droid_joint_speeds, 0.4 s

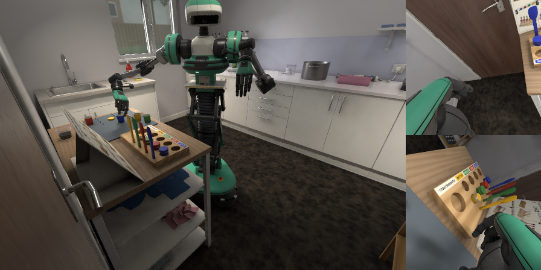R joints -23 62 20 103 91 -56 -74, 417 -427 969, 31 -15 -94, 49 87 2, 36, tips 15 12 124, 15 82 125, 6 44 74, -10 40 66, -22 40 59. L joints 19 40 0 132 39 -104 27, 420 267 1128, 0 -1 -100, -100 0 0, 96, tips 15 12 123, 21 -106 124, 4 -106 125, -13 -107 122, -28 -104 102. Torso joints 376. Base. Camera 1315 304 1347, -86 -22 -46, -23 97 -3

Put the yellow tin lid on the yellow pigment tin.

[-0.40, -0.29, 0.67, -0.22, 0.06, -0.28, -0.23, 0.62, 0.000, 0.000, 0.000, 0.000, 0.000, 0.000, 0.000, 0.000, 0.000, 0.000, 0.000, 0.000, 0.000, 0.000, 0.000, 0.00, 0.00, 0.00, 0.00, 0.00, 0.00, 0.00, 0.00, 0.000, 0.000, 0.000, 0.000, 0.000, 0.000, 0.000, 0.000, 0.000, 0.000, 0.000, 0.000, 0.000, 0.000, 0.000, 0.000, 0.000, 0.000, 0.000]
